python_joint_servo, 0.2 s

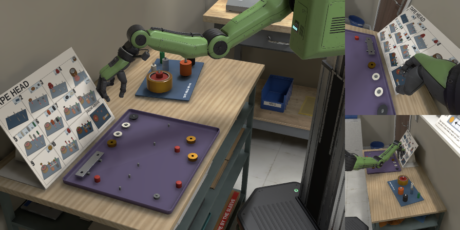R joints 58 -6 51 -72 -5, 745 -87 125, 0 0 -100, 99 15 0, 33, tips 15 22 124, 24 71 126, 6 71 126, -10 40 66. Torso joints 687. Base. Camera 838 1302 918, -18 -82 -54, -98 22 -2
arm.servo_j([1.006, -0.098, 0.895, -1.265, -0.083])
arm.gripper.move(0.033)
arm.move_thumb(0.015, 0.022, 0.124)
arm.move_index(0.024, 0.071, 0.126)
arm.move_middle(0.006, 0.071, 0.126)
arm.move_ring(-0.010, 0.040, 0.066)
torso.move(0.687)
base.move(0.000, 0.000, 0.000)

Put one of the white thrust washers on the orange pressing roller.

arm.servo_j([1.001, -0.099, 0.907, -1.271, -0.084])
arm.gripper.move(0.034)
arm.move_thumb(0.015, 0.022, 0.125)
arm.move_index(0.024, 0.070, 0.126)
arm.move_middle(0.006, 0.071, 0.125)
base.move(0.000, 0.000, 0.072)
